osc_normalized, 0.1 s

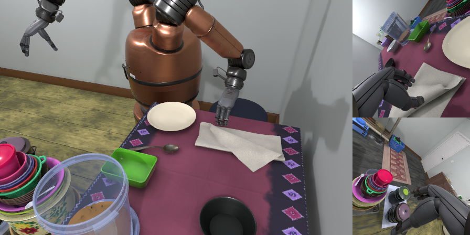R 538 109 273, 0 0 -100, 100 0 0, 81, tips 13 -10 103, 18 89 104, 3 90 105, -11 90 102. L 16 558 78, 0 -1 -100, -80 -60 1, 36, tips 13 -15 104, 18 -64 105, 3 -63 105, -10 -64 102. Camera 465 1132 617, -34 -73 -60, -90 44 -2

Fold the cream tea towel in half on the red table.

[0.000, 0.000, 0.000, 0.000, 0.000, 0.000, -1.00, 0.000, 0.000, 0.000, 0.000, 0.000, 0.000, 0.000, 0.000, 0.000, 0.000, 0.000, 0.000, -0.003, 0.139, 0.002, -0.004, 0.002, -0.072, 0.11, 0.000, 0.000, 0.000, 0.000, 0.000, 0.000, 0.000, 0.000, 0.000, 0.000, 0.000, 0.000]
